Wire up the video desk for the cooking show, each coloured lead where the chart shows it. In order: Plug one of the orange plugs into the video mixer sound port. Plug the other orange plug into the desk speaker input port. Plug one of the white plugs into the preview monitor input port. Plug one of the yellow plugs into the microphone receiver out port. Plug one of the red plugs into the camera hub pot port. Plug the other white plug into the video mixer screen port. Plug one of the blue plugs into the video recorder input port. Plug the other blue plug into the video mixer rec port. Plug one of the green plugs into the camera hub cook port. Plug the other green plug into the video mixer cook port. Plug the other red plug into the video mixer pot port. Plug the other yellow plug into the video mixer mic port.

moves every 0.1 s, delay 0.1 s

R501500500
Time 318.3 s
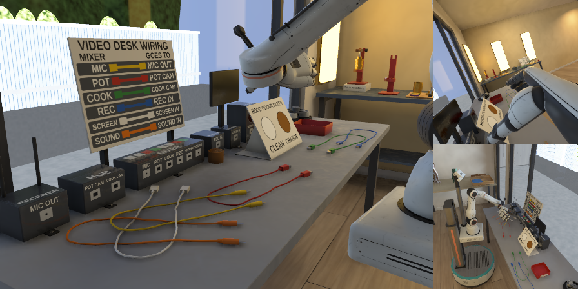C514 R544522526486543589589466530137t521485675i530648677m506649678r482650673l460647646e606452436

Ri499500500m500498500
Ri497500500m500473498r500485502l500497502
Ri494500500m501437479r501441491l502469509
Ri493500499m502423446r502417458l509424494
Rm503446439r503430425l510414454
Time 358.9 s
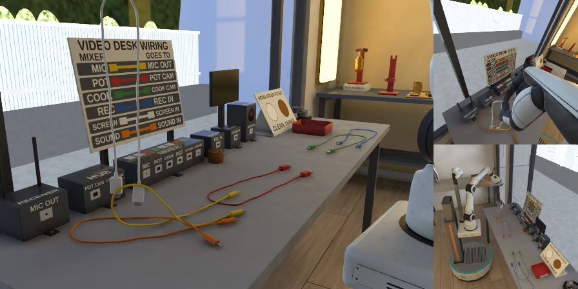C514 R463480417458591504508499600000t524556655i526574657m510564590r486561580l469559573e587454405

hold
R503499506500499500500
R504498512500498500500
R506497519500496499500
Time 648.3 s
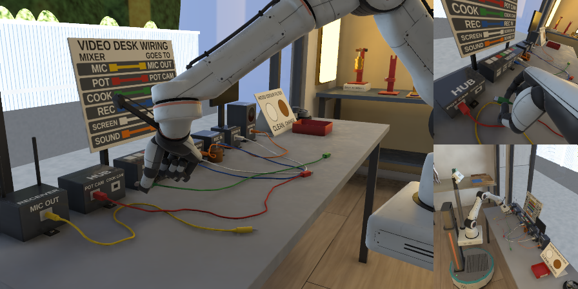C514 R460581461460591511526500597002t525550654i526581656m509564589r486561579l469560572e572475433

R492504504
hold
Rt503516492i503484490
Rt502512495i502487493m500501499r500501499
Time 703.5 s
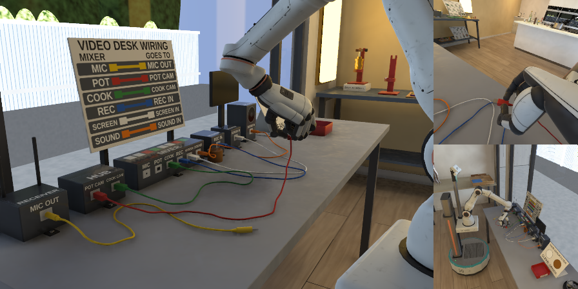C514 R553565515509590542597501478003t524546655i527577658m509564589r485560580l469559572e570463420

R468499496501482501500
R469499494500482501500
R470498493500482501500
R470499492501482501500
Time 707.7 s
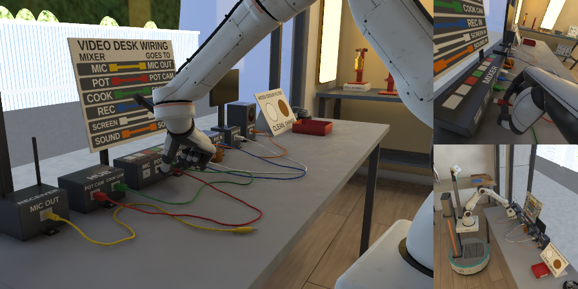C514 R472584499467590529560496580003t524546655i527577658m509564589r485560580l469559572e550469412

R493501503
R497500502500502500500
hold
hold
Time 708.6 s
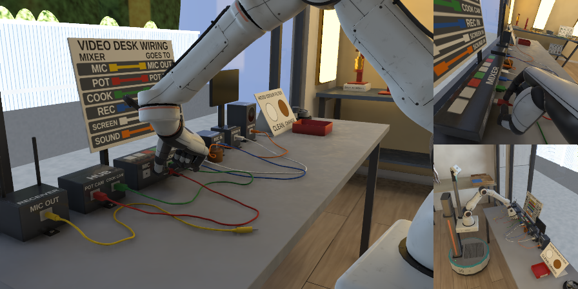C514 R468585501470590532564495576003t524546655i527577658m509564589r485560580l469559572e545474413

R499499501
R498499501
R497498502
R498499502t504522490r500501499
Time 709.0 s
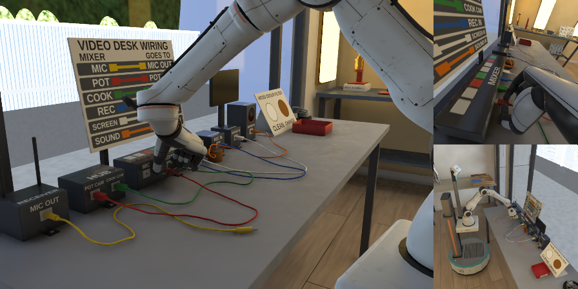C514 R467585502470590531564495577003t524546655i527577658m509564589r485560580l469559572e544474414

R498499501
hold
hold
hold
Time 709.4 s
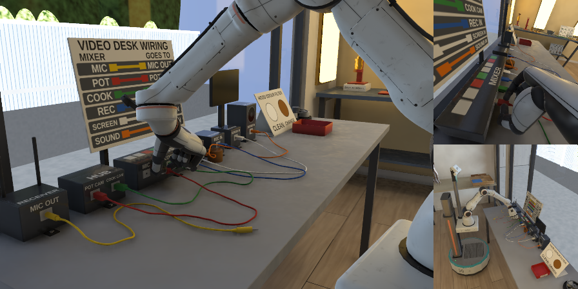C514 R467585502470590531564495577003t524546655i527577658m509564589r486561579l469559572e544475414

hold
R497498501500499500500
R496498502500498500500
R496499502500498500500
R496499502500498500500
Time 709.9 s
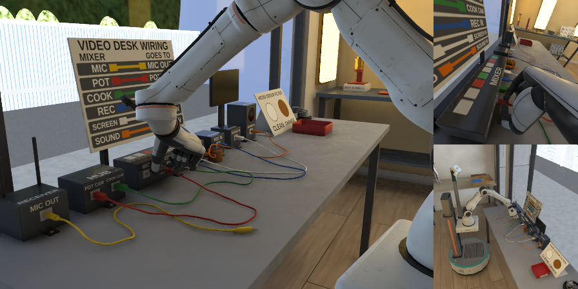C514 R466585503469590531563495577003t525546655i527577658m509564589r486561579l469559572e544475414

R495499503500498500500
R495499503500498501500
R494500503
R493500503
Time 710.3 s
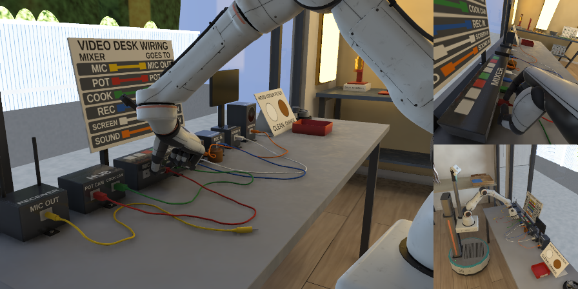C514 R466585503469590531562495578003t524547655i526577658m509564589r486561579l469559572e544475414

R492500503t503521490
R493500503
R493499503
R492500503
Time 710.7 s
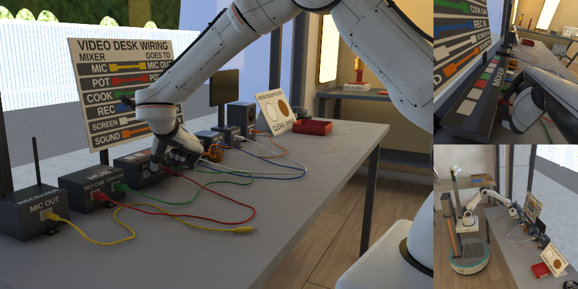C514 R465585504468590531562495578003t523547655i526577658m509564589r486561579l469559572e543476415

R491500504
R491500504
R490499504
R490500504500498500500
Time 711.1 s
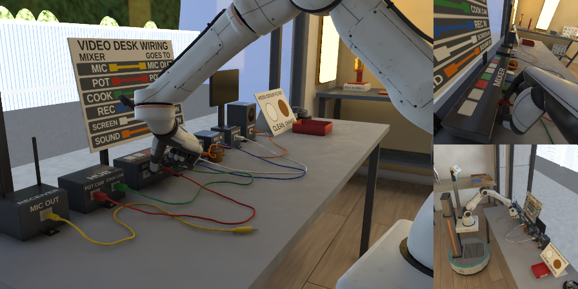C514 R464585504468590531562495578003t521547654i526578658m509564589r486561579l469559572e543476415

R491500504
hold
hold
R495500502
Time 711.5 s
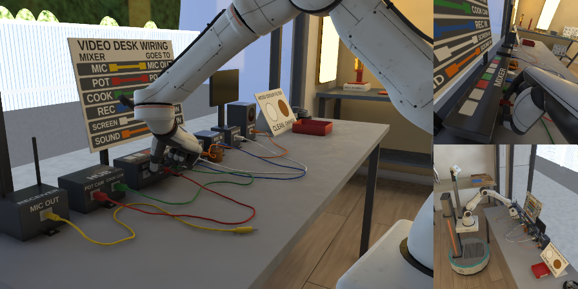C514 R464585504468590531562495578003t520547654i526578658m509564589r486561579l469559572e543476415

R499500499
R502500498
R503500497
R503499497
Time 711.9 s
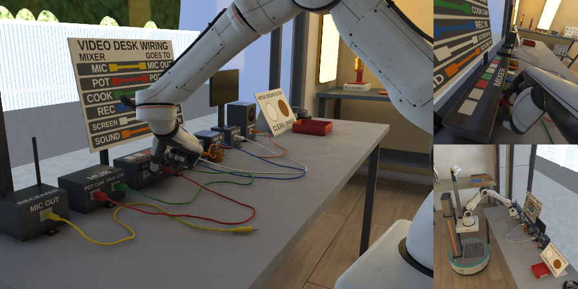C514 R464585504468589531561495579003t522547654i527578658m509564589r486561579l469559572e543475415

hold
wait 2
R501500498t502511496i502488494
R500500498t499500500i500499500
Rt500499500i500501500
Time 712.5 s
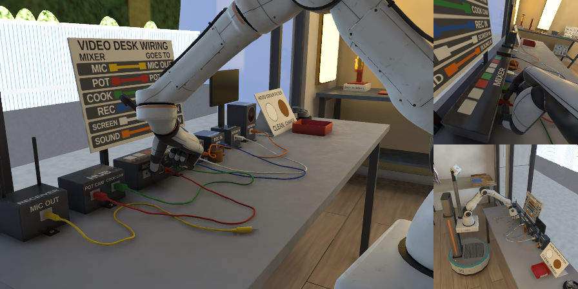C514 R464585504468590530561495579003t522547655i527578658m509564589r486561579l469559572e544475415

Rt500498500i499501500
R500500498t501498500i500501499
Rt500497500i500502499
Rt501494500i499511498m500498506r500498505l501498504
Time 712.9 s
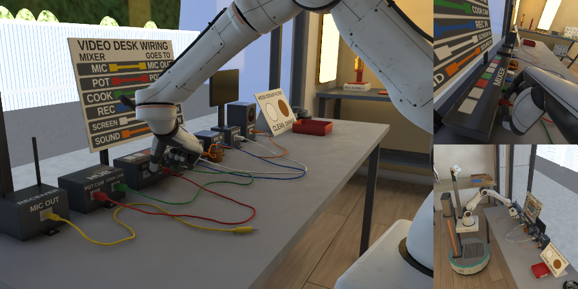C514 R464584503468590530561495579007t522545655i526581659m509564589r486561579l469559572e544475414

Rt501496500i498511497m500497510l500498504
Rt502500500i498511498m499498512r500498510l501497508
Rt501503500i498506499m499500509r500498507l500499505
R502498500t501503500i499503499m500501506r500500505l501500504
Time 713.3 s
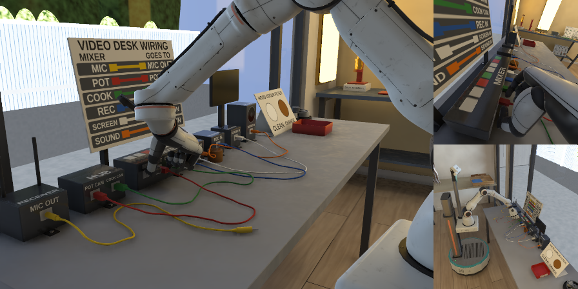C514 R464585503468590530561495579015t523540655i525591656m509561598r486559586l469557577e543475414

R505490498i499501500r500500503l501500502
R508480496500501500500i500499500m500500502r500500503l501500502
R513473495500506500500i500496501l500500502
R516474495499512500500i500496501r500499502l500500502
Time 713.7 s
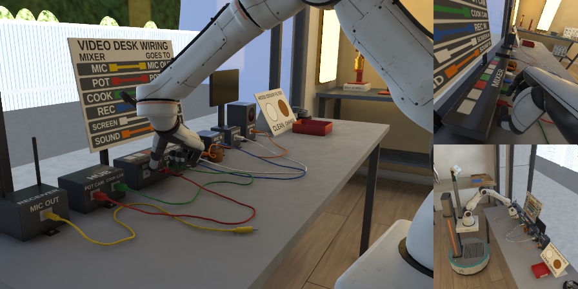C514 R466581502468590531561495579014t524543655i524594656m509562604r486558592l470556582e546473413

R519479497499516500500m500500501
R522485499499517499500i500498500l501499501
R524489501499517499500l501499501
R525492502499517499500
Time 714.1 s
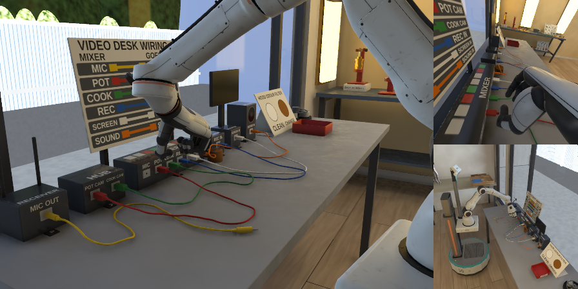C514 R474572501475590536576496564012t524544655i524591657m509561605r486557594l469556584e548471411

R526495503499518499500
R527497503499518500500
R527499503499518500500
R527499504499518500500
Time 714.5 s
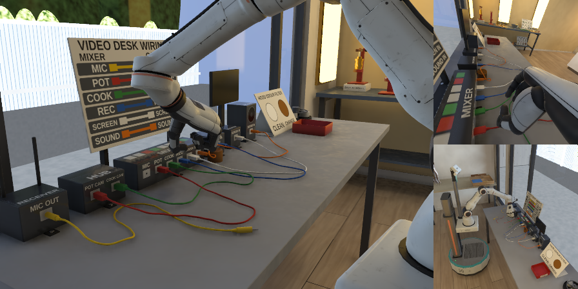C514 R485569502485591539590496543011t524544655i525590657m509561605r486557594l470555585e548471413

R526500504499518499500
R526500504499517499500
R526500504499517500500
R527499504499518500500
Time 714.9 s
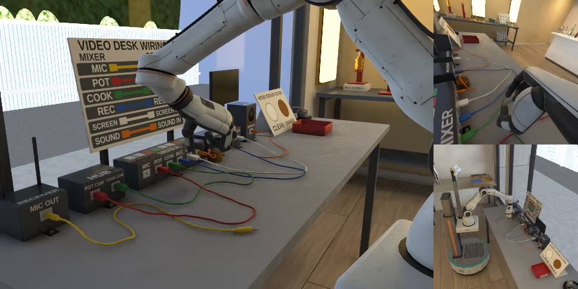C514 R497570503495591540598497518011t524544655i525590657m509561605r486557594l470555585e547473417

R526499504499518500500
R526500504499517500500
R523500504499515500500
R518500503499512500500
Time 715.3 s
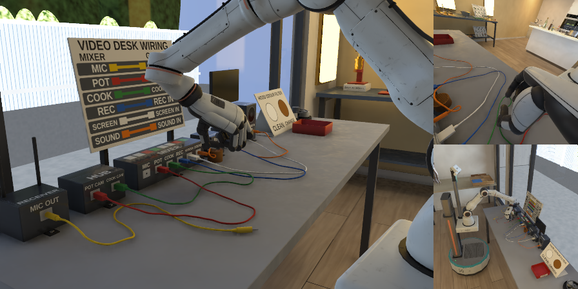C514 R509569505505592539600498492011t524544655i525590657m509561605r486557594l470555585e548475422

R510499502
R504499500500502500500
hold
hold
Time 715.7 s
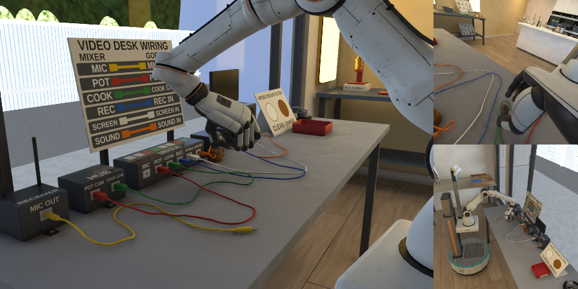C514 R514570506509592537598498481011t524544655i525590657m509561605r486557594l470555585e549476424

hold
R501499500 B499505500
B498514500
B496524500
B494534500
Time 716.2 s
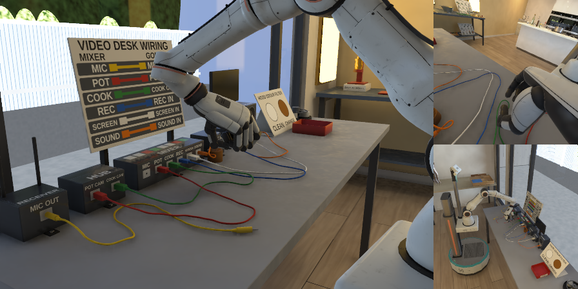C514 R512570504509593537598498481011t524544655i525590657m509561605r486557594l470555585e547476422

B493543500
B492550500
B490556501
B489560501
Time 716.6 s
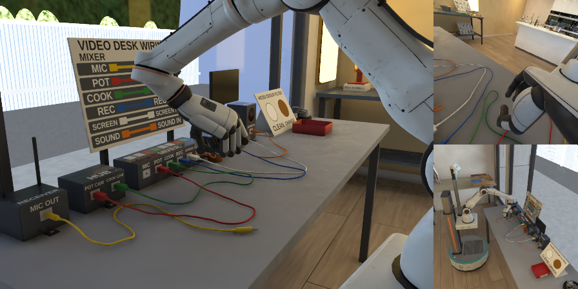C514 R502570489509592537598498481011t524544655i525590657m509561605r486557594l470555585e538476407

B489565500
B489566500
B488567500
B488566500
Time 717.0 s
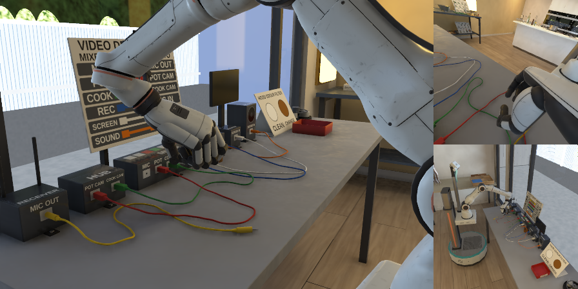C514 R487570465509592537598498481011t524544655i525590657m509561605r486557594l470555585e523476383

B489564500
B490560501
B491555501
B492547500
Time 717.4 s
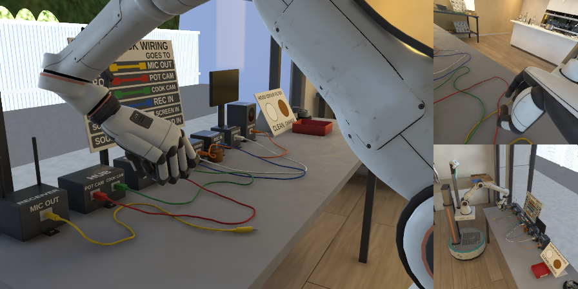C514 R474570444509592537598498481011t524544655i525590657m509561605r486557594l470555585e508476360

B493539500
B495531500
B497522500
B498511500
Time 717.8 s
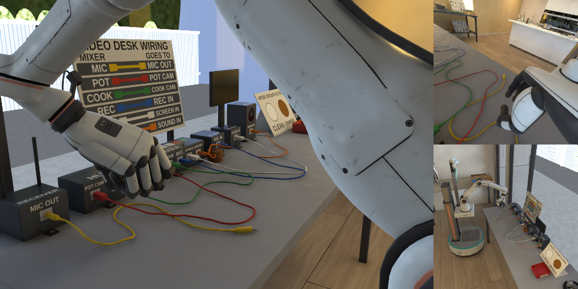C514 R462569425509592538598498481011t524544655i525590657m509561605r486557594l470555585e498476344

hold
hold
hold
hold
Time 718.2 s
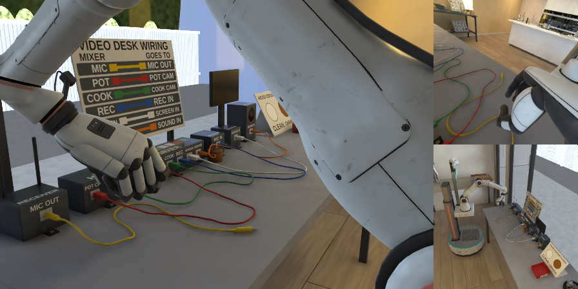C514 R461570423509592537598498481011t524544655i525590657m509561605r486557594l470555585e496476342

R512499501
R523499502500502500500
R529499503500507501500
R527499503499512501500
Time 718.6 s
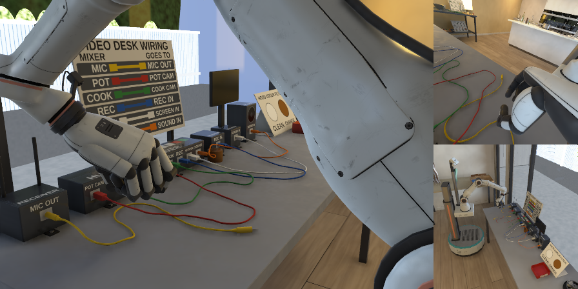C514 R466570424509592537598498480011t524544655i525590657m509561605r486557594l470555585e499474342

R526499503499516500500
R524499502499518500500
R523500502499519500500
R522499503499518501500
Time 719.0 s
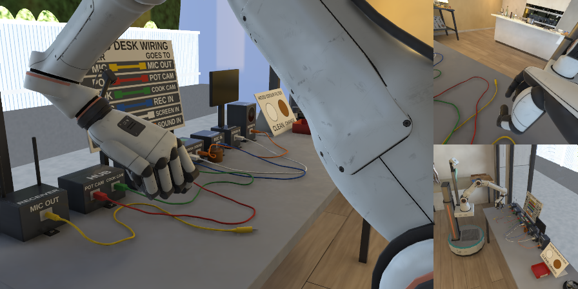C514 R477569425516593534591499459011t524544655i525590657m509561605r486557594l470555585e502475346

R523500503499518501500
R523499503500518501500
R523500503500518501500
R522500502499518501500
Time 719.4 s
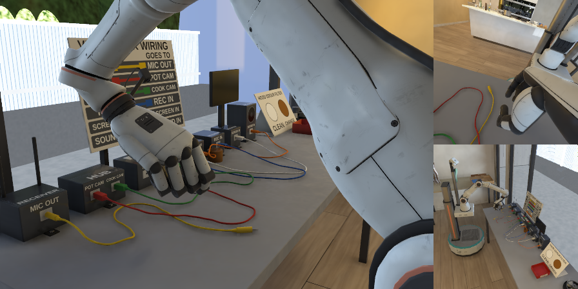C514 R487569426523593527577500436011t524544655i525590657m509561605r486557594l470555585e505477352

R523501503499518501500
R523502503500518501500
R523503503500517501500
R522505503500517500500
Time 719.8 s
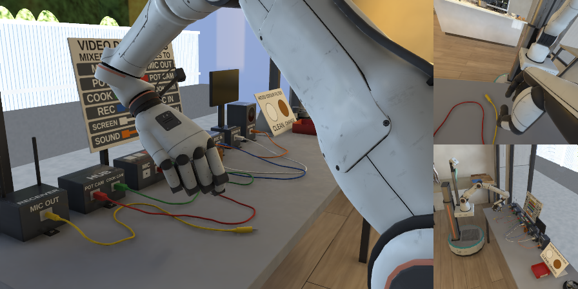C514 R497570427528594520556501417011t524544655i525590657m509561605r486557594l470555585e510479358

R520509502500518500500
R518512502499517500500
R514517501499515501500
R510521501500513501500
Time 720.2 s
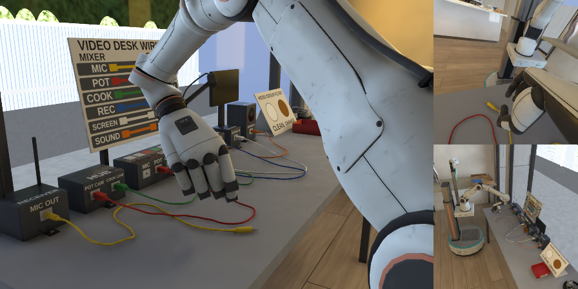C514 R506574428532594511532500405011t524544655i525590657m509561605r486557594l470555585e514483364

R505522500
R502518500500502500500
R500509499
R500502499
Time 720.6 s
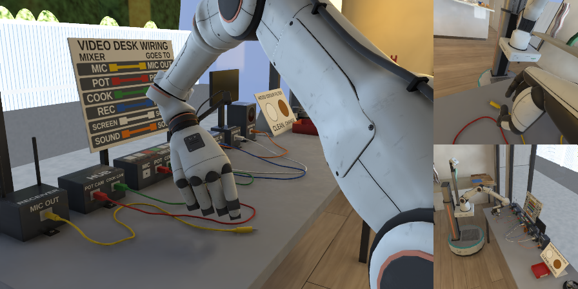C514 R508583428533594506520499402011t524544655i525590657m509561605r486557594l470555585e515488369

hold
hold
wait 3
R500499498
hold
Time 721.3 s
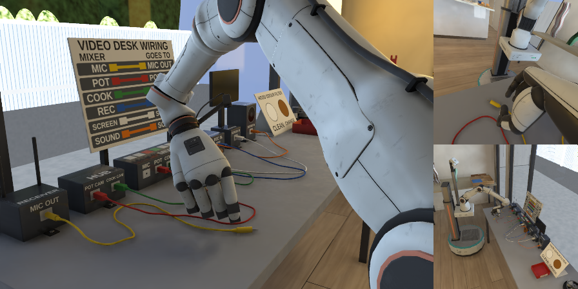C514 R508584428532594506520500402011t524544655i525590657m509561605r486557594l470555585e515488369

R500499499
hold
hold
R505504500500502501500t500501499i500499499
R509509501500504502500t501503499i501496499m500500498r500501498l500501498
